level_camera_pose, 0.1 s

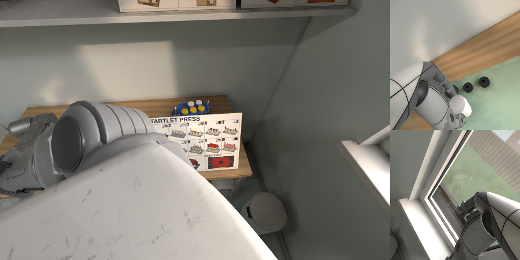R 545 109 -15, 0 100 0, 84 0 54, 104, tips 9 -10 133, 25 112 135, 7 113 135, -11 113 131. L -704 711 499, -1 100 -1, 39 0 -92, 21, tips 14 -24 134, 16 -75 135, 7 -48 74, -11 -44 66. Base. Head 58 53. Camera 788, 0 80 60, 100 0 0
R636527246500600500584500554104t500500500i500500500m500500500r500500500 L324678375499600499539500408021t500500500i500500500m500500500r500500500 B500500500 E500500

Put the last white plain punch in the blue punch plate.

L335676378500600500523500403007t501486497i501513497m500500497r500499497
